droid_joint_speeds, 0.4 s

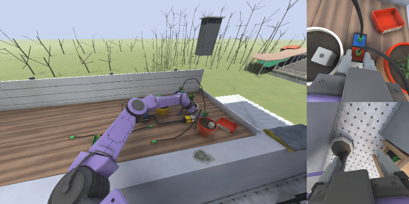R joints 159 -17 -58 79 72 -128 -4, 407 -424 374, 0 0 -100, 0 -100 0, 94. L joints 102 28 57 50 131 43 132, 776 207 60, 56 -43 -71, -61 -79 0, 32. Torso joints 732. Base. Head 41 33. Camera 118 58 549, 63 56 -54, 66 -75 0

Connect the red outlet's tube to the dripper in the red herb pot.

[-0.01, 0.01, 0.00, -0.01, 0.00, 0.00, 0.00, 0.00, 0.57, 0.13, -0.55, 0.58, -0.17, 0.25, 0.35, 0.66, 0.000, 0.000, 0.000, 0.000, 0.00, 0.00]
